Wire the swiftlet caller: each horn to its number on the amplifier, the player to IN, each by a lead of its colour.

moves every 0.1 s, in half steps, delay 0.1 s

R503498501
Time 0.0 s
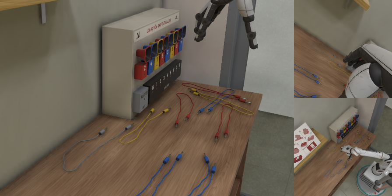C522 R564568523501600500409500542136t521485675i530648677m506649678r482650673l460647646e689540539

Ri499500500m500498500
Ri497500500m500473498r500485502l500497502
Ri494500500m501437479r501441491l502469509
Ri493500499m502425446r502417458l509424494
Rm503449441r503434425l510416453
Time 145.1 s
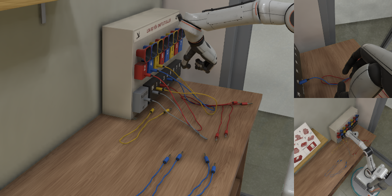C522 R561633650474588541593511535012t524543655i525590657m509562605r486557594l470556585e627552547

R562526510500538496500
R562528510500538496500
R562528510500538496500
R562530510498538496500
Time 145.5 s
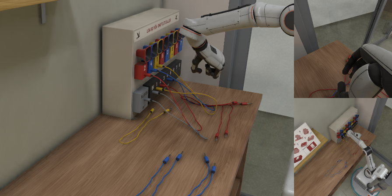C522 R575639653488588546599509508012t524543655i525590657m509562605r486557594l470556585e625555552

R561530511498538496500
R559530512500536496500
R559530512500536496500
R557530513498538496500
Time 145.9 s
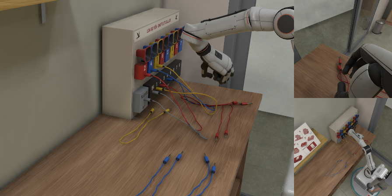C522 R589645656504588547598506480012t524543655i525590657m509562605r486557594l470556585e623560559

R554532512498538496500
R553532513498536496500
R553530513499536498500
R551530513499536498500
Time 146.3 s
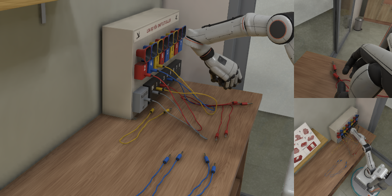C522 R601652658519588543588504453012t524543655i525590657m509562605r486557594l470556585e622567568

R548532513498534496500
R546532513498536496500
R542530513497536499500
R536530511497534499500
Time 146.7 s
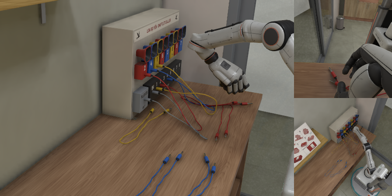C522 R612660661532588535572502430012t524543655i525590657m509562605r486557594l470556585e622577579

R531528510499532498500
R521520508499528498500
R512512503499520498500
hold
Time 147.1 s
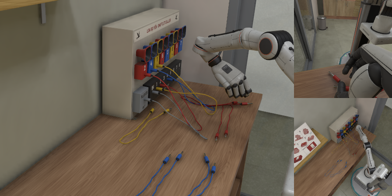C522 R618665663540588525554500416012t524543655i525590657m509562605r486557594l470556585e623587587

R502500499500502500500
hold
hold
R513508496
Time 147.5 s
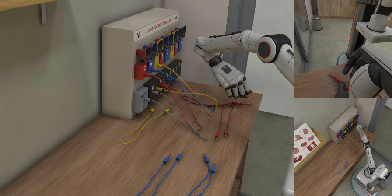C522 R619666663540588524551499414012t524543655i525590657m509562605r486557594l470556585e623588587

R526516494
R531518496
R531518496501500502500
R529522495
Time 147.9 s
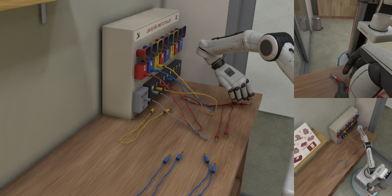C522 R624670663540588524552500414012t524543655i525590657m509562605r486557594l470556585e625585587

R522524496
R512528497
R500530496
R486520493
